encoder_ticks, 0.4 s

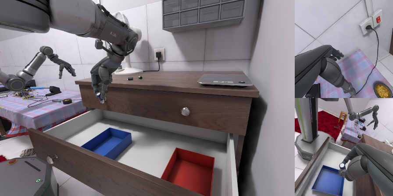R joints -8 82 105 119 -81 -70, 359 -529 717, -19 3 -98, 15 99 0, 6, tips 18 39 148, 18 73 150, 8 53 75, -12 51 67, -26 50 61. L joints 38 16 101 13 -100 13, 728 265 722, 0 0 -100, -100 0 0, 114, tips 18 13 147, 25 -124 148, 5 -125 149, -15 -125 145, -33 -123 122. Torso joints 506. Camera -29 -967 864, 83 46 -30, 47 -88 -6
1958,2984,3248,3404,1125,1257,6,18,39,148,18,73,150,8,53,75,-12,51,67,-26,50,61,2484,2230,3193,2192,905,2195,114,18,13,147,25,-124,148,5,-125,149,-15,-125,145,-33,-123,122,506

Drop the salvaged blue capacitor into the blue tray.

1983,2785,3171,3218,1042,1221,0,19,53,143,20,59,145,7,53,75,-12,51,67,-26,50,61,2484,2231,3193,2193,906,2195,114,18,13,147,25,-124,148,5,-125,149,-15,-125,145,-33,-123,122,506
